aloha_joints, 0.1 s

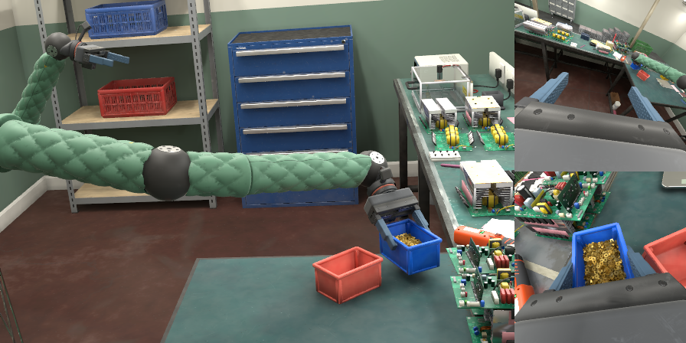R joints 74 60 -81 48 -148 88 102, 797 -1001 88, -24 -79 -57, -95 30 -1, 82. L joints 47 37 -23 132 -115 65 20, 684 79 417, 57 -78 -27, -79 -61 11, 110. Torso joints 593. Camera -327 -1942 761, 57 76 -32, 78 -62 -8
[0.824, 0.648, -0.406, 2.304, -2.004, 1.133, 0.344, 1.00, 1.287, 1.044, -1.416, 0.836, -2.578, 1.537, 1.775, 0.74, 0.593]

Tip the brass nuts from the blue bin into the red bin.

[0.822, 0.649, -0.406, 2.305, -2.005, 1.132, 0.343, 1.00, 1.314, 1.153, -1.397, 1.033, -2.570, 1.532, 1.751, 0.65, 0.594]
